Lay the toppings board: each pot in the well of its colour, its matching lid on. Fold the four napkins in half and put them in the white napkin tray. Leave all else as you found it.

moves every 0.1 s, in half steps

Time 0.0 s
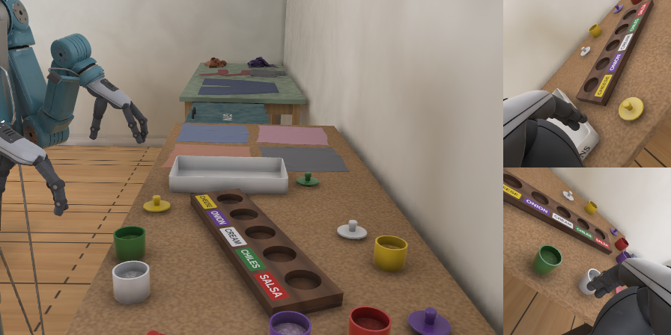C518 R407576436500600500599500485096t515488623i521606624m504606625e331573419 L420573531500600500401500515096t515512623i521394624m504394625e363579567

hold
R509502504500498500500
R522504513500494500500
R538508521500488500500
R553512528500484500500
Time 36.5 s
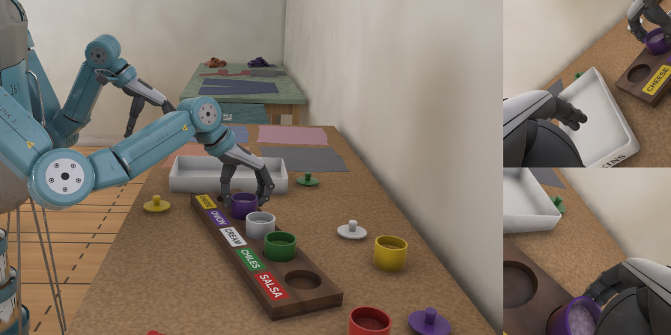C518 R497595490500600500594500535052t515512624i521579625m504579625e422565435 L439573540500600500402500480096t515512623i521394624m504394625e373579554

R500508500
R500506500
hold
hold
hold
R500500500t500507500i500496500m500498500
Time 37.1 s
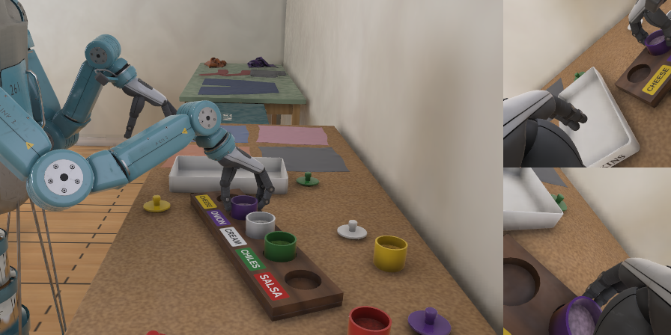C518 R497597491500600500594500535052t515512624i521579625m504579625e421565435 L439573540500600500402500480096t515512623i521394624m504394625e373579554

Rt499500500i500499500m500499500
Rt500499500i500501500m500501500
Rt500499500i500502500m500502500
Rt500499500i500502500m500503500
Rt500498500i500503500m500503500
Rt500492500i500509500m500509500
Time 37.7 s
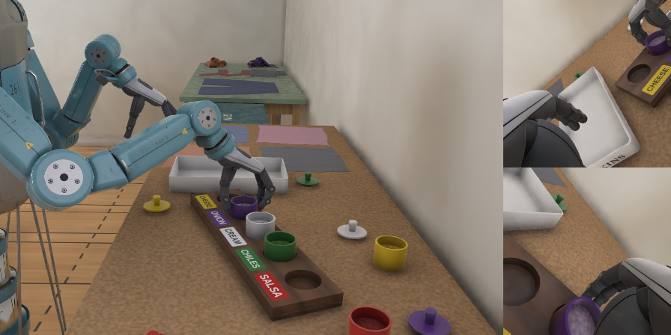C518 R497597491500600500594500535059t515509624i521582625m504583625e421565435 L439573540500600500402500480096t515512623i521394624m504394625e373579554

Rt500489500i500513500m500512500
Rt500492500
hold
hold
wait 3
R500490500
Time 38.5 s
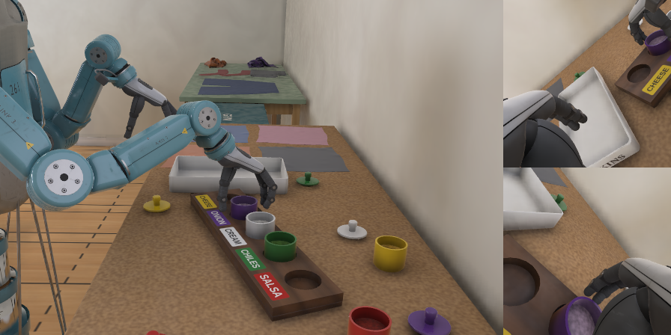C518 R497597491500600500594500535080t515499624i521594625m504594625e421565435 L439573540500600500402500480096t515512623i521394624m504394625e373579554

R500478500
R500466500
R500458500
R500452500
R500450500
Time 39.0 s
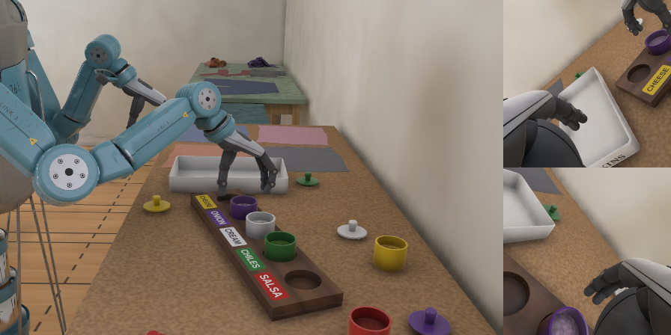C518 R496587490500600500594500535080t515499624i521594625m504594625e424563435 L439573540500600500402500480096t515512623i521394624m504394625e373579554

R500452500
R500458500
R500472500
R502480500
hold
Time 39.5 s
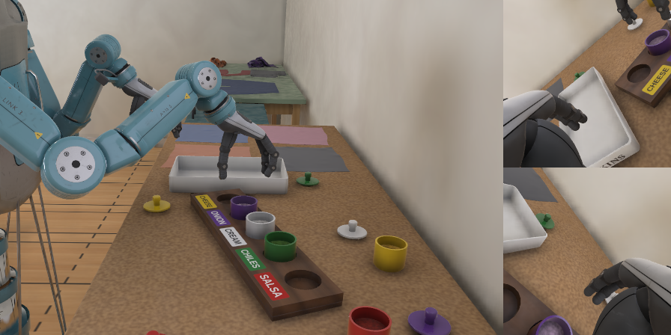C518 R497578491500600500594500535080t515499624i521594625m504594625e427560436 L439573540500600500402500480096t515512623i521394624m504394625e373579554

hold
hold
R503500484500502500500 L502502492500504500500t500495501i500505501m500506500
R510500465500506500500 L503504484500508500500t500489501i500511501m500511500e505498513
R514500446500510500500 L506506475500512500500t500489501i500512501m500512500e507498522
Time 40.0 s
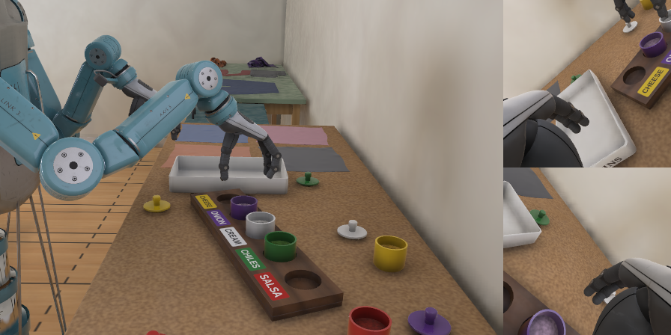C518 R498578486500600500595500532080t515499624i521594625m504594625e427560434 L440573538500600500401500484087t515504624i521403626m504402625e374579555

R519500432500512500500 L506506471500516500500t500487500i500512500m500512500e509496516
R521500421500512500500 L508508465500520500500t500488500i500511500m500512500e509496514
R523500415500514500500 L509508461500522500500t500488500i500511500m500512500e512494521
R525500413500514500500 L509510461498522500500t500496500i500501500m500501500e515492526
R525500413500514500500 L509510461498520500500t500488499i500506499m500503499e517490526
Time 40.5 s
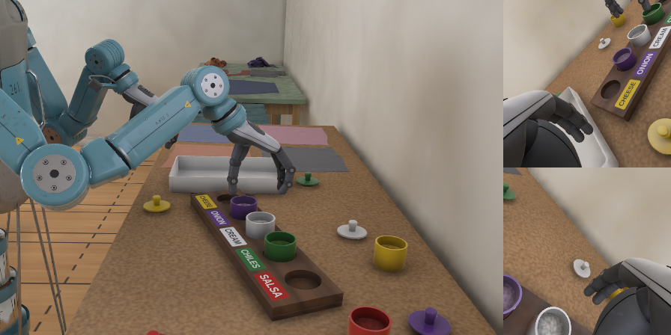C518 R503578464500600500598500521080t515499624i521594625m504594625e425560423 L442575528500600500400500502059t515490624i521416626m504415625e377578561

R523500413500514500500 L509510461500520500500t500497500i500504500m500504500e519490527
R523500413500516500500 L509508459500522500500t500498500m500505500e521488525
R525500413500516500500 L509508461498522500500t500497500i500503500m500501500e524486524
R525498413498514500500 L509510461498520500500t501487498i500508499m500503499e524486522
R523500413498514500500 L509510461498522500500t500501500i500499500m500501500e524484522
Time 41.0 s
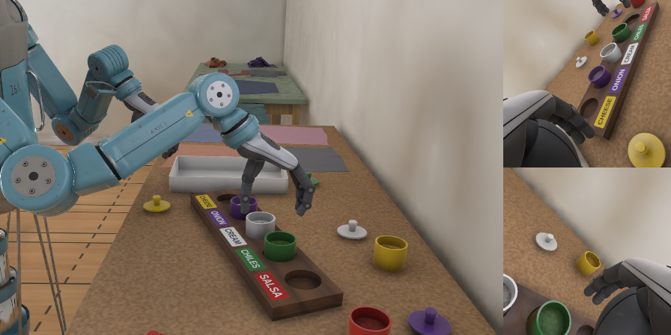C518 R509578441500600500600500507080t515499624i521594625m504594625e424558413 L444578518500600500402500521041t516478624i521425625m504420625e383574567

R523500413500514500500 L507510460498522500500i500497500e524482520
R523500413500516500500 L506512464500522500500e524482522
R525498413500516500500 L507518469500520500500i500499500e520482523
R525498415500514500500 L506526475498514502500e515484524
R525498415500514500500 L504532480498508502500e507488522
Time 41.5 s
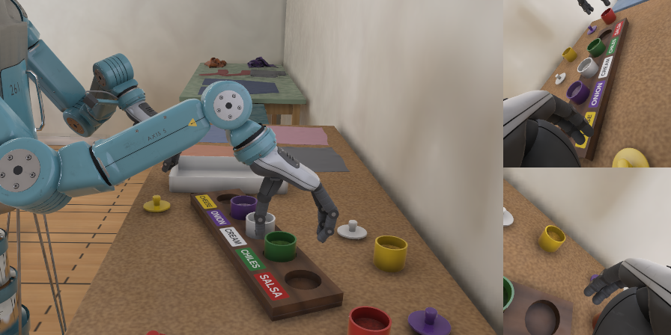C518 R515578418499600501600501494080t515499624i521594625m504594625e424553406 L445583509500600500407500537050t515486624i521421625m504420625e389570572

R521500425498514500500 L503534488e497498514
R516500436498512498500 L501534496
R512500454498508498500 L500528500
R509500469500504500500 L500520500
R503500484500502500500 L500510500
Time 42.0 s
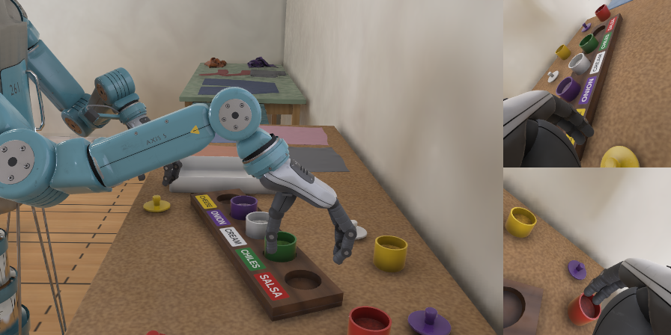C518 R519578405500600500599500486080t515499624i521594625m504594625e426550403 L445590508500600500407500538050t515486624i521421625m504420625e387570574

R501500494
hold
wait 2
L500506500t500495500i500505500m500505500
L500512500
L500520500t500495500i500505500m500505500
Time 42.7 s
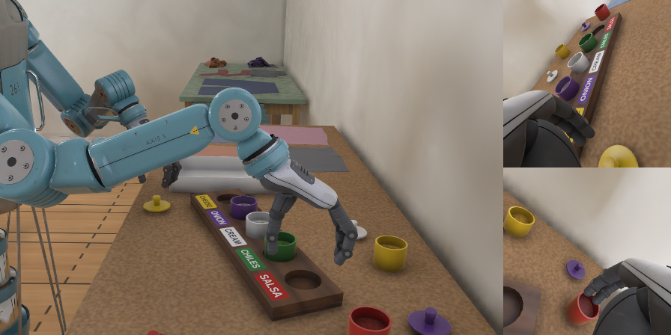C518 R519578405500600500599500486080t515499624i521594625m504594625e425549403 L445591508500600499407500538043t515483624i521424625m504424625e386571574

L500526500t499500500i500501500m500499500
L500530500t500494500i500504500m500502500
L498530500t500499500i500502500
L498528500t500496500i500503500m500502500
L500524500t501490498i500507499m500504499
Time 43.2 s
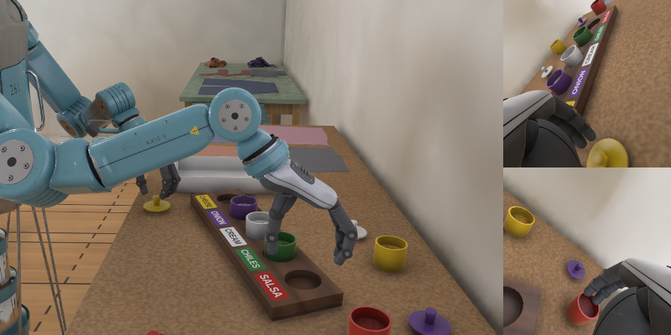C518 R519578405500600500599500486080t515499624i521594625m504594625e425549403 L445599508500600500407500538036t515479624i521428625m504427625e383572575

L500516500t500501500i500499500m500501500
L500512500t500503500
hold
hold
hold
Lt500498500i500502500m500502500
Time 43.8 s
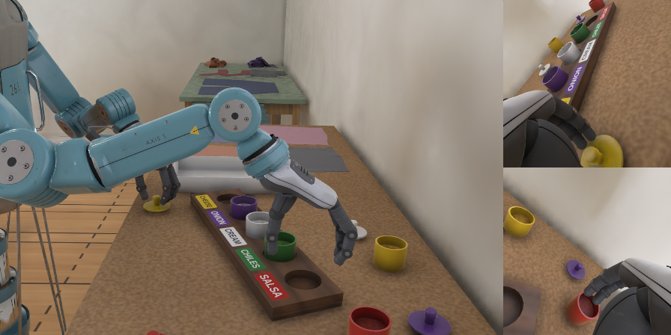C518 R519578405500600500599500486080t515499624i521594625m504594625e425549403 L445601508500600500407500538036t515479624i521428625m504428625e382573575

Lt500495500i500505500m500504500
Lm500504500
Lt500496500i500505500m500504500
Lt500497500i500505500m500504500
Lt500497500i500505500m500504500
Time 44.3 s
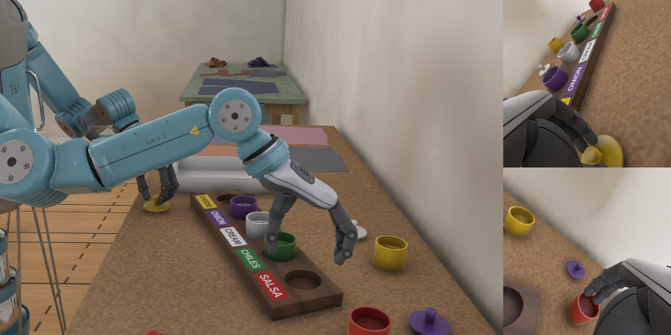C518 R519578405500600500599500486080t515499624i521594625m504594625e425549403 L445601508500600500407500538023t515473624i521435625m504434625e382573575

Lt500497500i500505500m500504500
Lt500496500i500505500m500504500
Lt500496500i500505500m500504500
Lt500496500i500505500m500505500
Lt500496500i500505500m500505500
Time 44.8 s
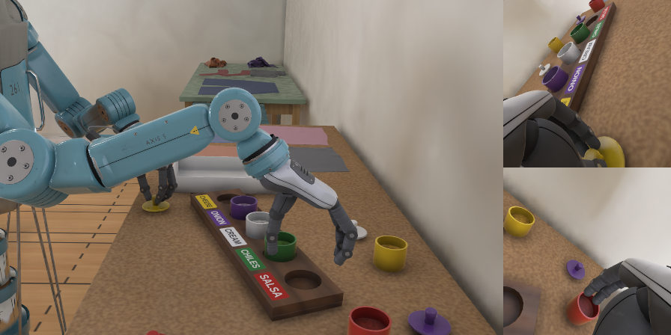C518 R519578405500600500599500486080t515499624i521594625m504594625e425549403 L445601508500600500407500538012t516468624i521442626m504440625e382573575

Lt500501500i500506500m500502500
Lt500497499i500502499m500500499
Lt500493498i500503498m500501499
Lt501490497i500503498
Lt500493498
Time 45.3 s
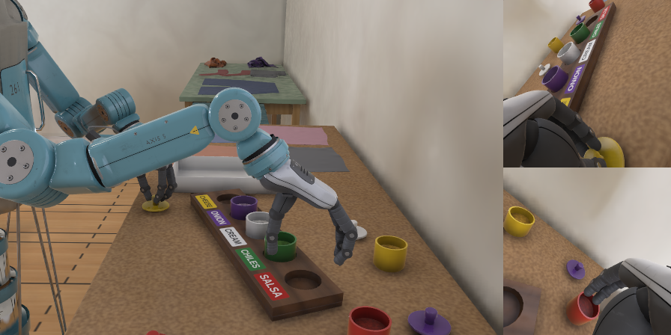C518 R519578405500600500599500486080t515499624i521594625m504594625e425549403 L445601508500600500407500538010t516467624i521444625m504440625e382573575

Lm500503499
hold
hold
L500486500
L500470500
L502454502
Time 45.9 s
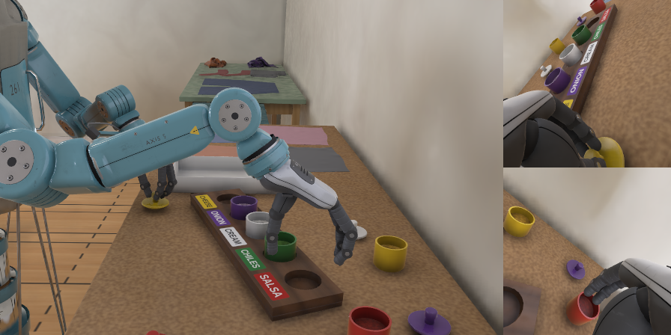C518 R519578405500600500599500486080t515499624i521594625m504594625e425549403 L445598508500600499407500538009t515467624i522444625m504440625e383572575

L500446508
L496444520500502500500
L495444534500504500500
L492450547502504500500
L490454553502504500500
